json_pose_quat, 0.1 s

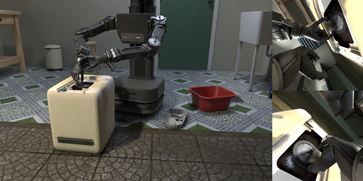R 667 -139 400, -2 -3 -100, 99 13 -3, 37, tips 13 5 104, 13 73 105, 5 36 61, -8 34 53, -18 33 47. L 730 -53 511, 95 -18 -26, 19 98 2, 45, tips 13 -11 105, 18 -68 106, 3 -68 105, -10 -69 102, -23 -70 91. Base. Camera 1757 655 779, -89 -34 -31, -36 93 0
{"right": {"position": [0.667, -0.139, 0.400], "rotation": [0.003, 0.660, 0.751, -0.019], "gripper": 0.037, "thumb": [0.013, 0.005, 0.104], "index": [0.013, 0.073, 0.105], "middle": [0.005, 0.036, 0.061], "ring": [-0.008, 0.034, 0.053], "little": [-0.018, 0.033, 0.047]}, "left": {"position": [0.730, -0.053, 0.511], "rotation": [0.607, 0.083, 0.789, -0.050], "gripper": 0.045, "thumb": [0.013, -0.011, 0.105], "index": [0.018, -0.068, 0.106], "middle": [0.003, -0.068, 0.105], "ring": [-0.010, -0.069, 0.102], "little": [-0.023, -0.070, 0.091]}, "base": [0.000, 0.000, 0.000]}

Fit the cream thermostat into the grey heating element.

{"right": {"position": [0.668, -0.146, 0.421], "rotation": [0.000, 0.660, 0.751, 0.000], "thumb": [0.012, 0.005, 0.104], "index": [0.013, 0.074, 0.105], "middle": [0.005, 0.036, 0.062], "ring": [-0.008, 0.034, 0.055], "little": [-0.018, 0.033, 0.048]}, "left": {"ring": [-0.011, -0.069, 0.102]}}
